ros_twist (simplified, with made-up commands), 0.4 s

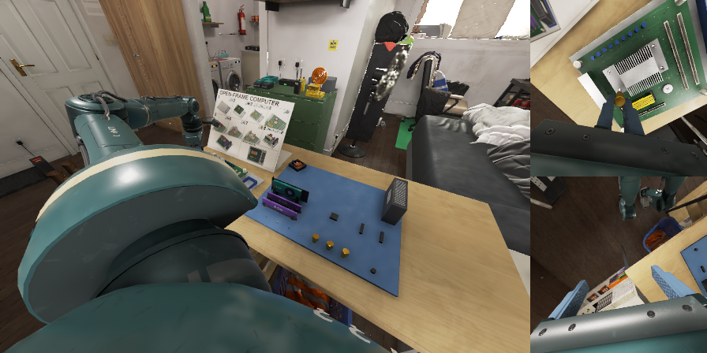R 329 -268 295, 1 1 -100, 0 100 1, 110. L 191 746 83, 1 1 -100, -42 -91 -1, 16. Base. Head 57 40. Camera 75 71 497, 42 64 -64, 84 -54 0

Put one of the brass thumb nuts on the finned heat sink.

right_twist: {linear: {x: 0.000, y: 0.000, z: 0.000}, angular: {x: 0.00, y: 0.00, z: 0.00}}
right_gripper: {position: 0.110}
left_twist: {linear: {x: -0.001, y: 0.001, z: -0.011}, angular: {x: 0.00, y: 0.00, z: 0.00}}
left_gripper: {position: 0.000}
cmd_vel: {linear: {x: 0.000, y: 0.000}, angular: {z: 0.000}}
head: {pan: 0.00, tilt: 0.00}
